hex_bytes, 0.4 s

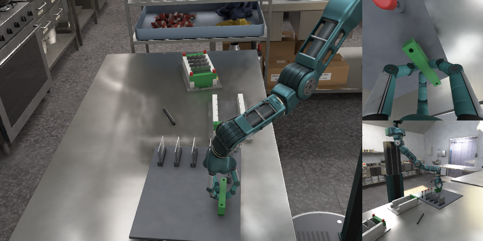R 63 888 916, -2 99 -17, 38 -15 -91, 19, tips 0 -15 150, 21 12 153, -13 7 150. Base. Camera 953, -4 55 83, 100 6 0

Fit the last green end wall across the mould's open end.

7CC865578800800800F9680081D7F47DF7EA7ED8207F47E9800800800
